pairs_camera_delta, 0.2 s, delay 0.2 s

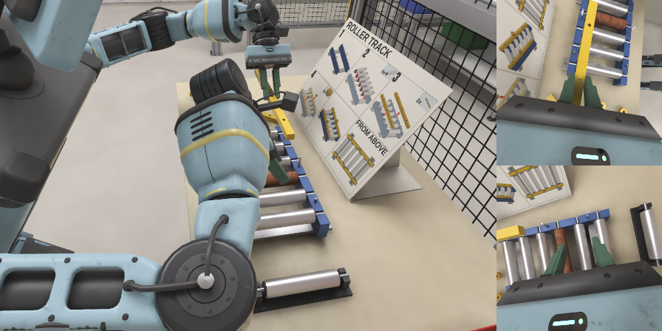R 58 4 667, 49 59 64, 20 64 -74, 48. L 60 -182 891, 10 99 2, -98 10 -17, 18. Base. Camera 564, 4 -76 -65

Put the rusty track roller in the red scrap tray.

R: position x=-7 y=-6 z=+66 rotation rx=+0.5 ry=-0.3 rz=-0.4 grip=-3 | L: position x=-10 y=-23 z=+23 rotation rx=+0.1 ry=-0.1 rz=+0.1 grip=-8 | base forward=+0 left=+0 turn_left=+0.0
